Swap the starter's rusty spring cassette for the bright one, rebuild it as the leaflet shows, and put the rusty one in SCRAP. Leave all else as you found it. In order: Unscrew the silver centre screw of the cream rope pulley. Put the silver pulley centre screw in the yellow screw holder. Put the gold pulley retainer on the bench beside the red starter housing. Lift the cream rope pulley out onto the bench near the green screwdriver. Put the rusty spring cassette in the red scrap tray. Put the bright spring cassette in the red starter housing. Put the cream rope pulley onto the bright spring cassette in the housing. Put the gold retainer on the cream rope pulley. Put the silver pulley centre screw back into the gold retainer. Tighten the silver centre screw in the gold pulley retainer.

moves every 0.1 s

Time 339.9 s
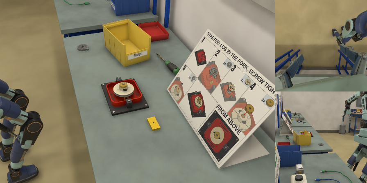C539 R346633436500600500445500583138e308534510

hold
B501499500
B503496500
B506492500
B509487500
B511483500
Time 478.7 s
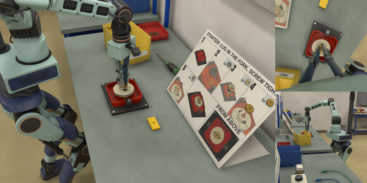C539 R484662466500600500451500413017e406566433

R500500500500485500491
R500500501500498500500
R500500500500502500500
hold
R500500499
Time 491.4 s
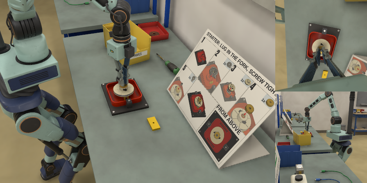C539 R484662466500600500572500569009e413540471

R500500500500514500500
R500500500500527500500
R500500500500530500500e502499505
R500500500500528500500
R500500500500524500500
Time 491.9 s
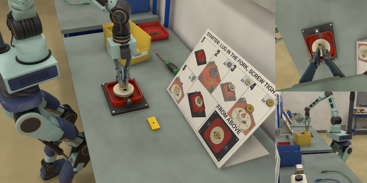C539 R484662466500600500595500530009e414539474

R500500500500520500500
R500500500500512500500
hold
hold
R500500500500500500514
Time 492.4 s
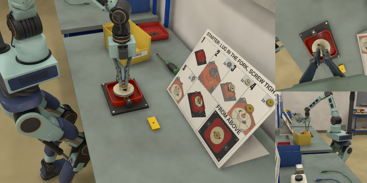C539 R484662466500600500599500516009e414539475

R500500500500500500512
hold
hold
R500500500
R500493500
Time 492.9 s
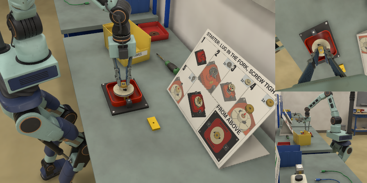C539 R484661466500600500599500516021e414539475

R500484500
R500473500
R500464500500500500540
R501457500500500500540
R500455500500500501540
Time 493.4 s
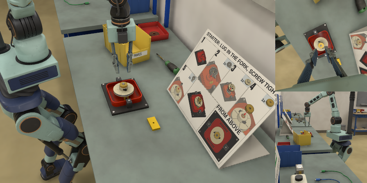C539 R484643466501600500599499516038e408535482

R500460500500500501540e488495510
R500468499500500500540
R500479499500500500540
R501487500500500501528
R501494500
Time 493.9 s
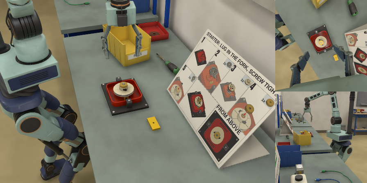C539 R484630466500600500599500516100e403533487

R500498500
hold
hold
hold
hold
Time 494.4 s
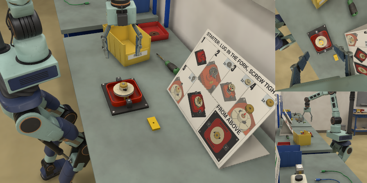C539 R484630466500600500599500516100e403533487

hold
hold
hold
hold
hold
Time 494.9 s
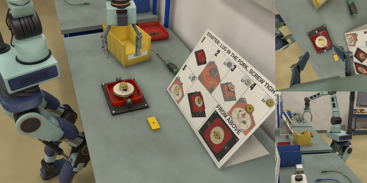C539 R484630466500600500599500516100e403533487

done
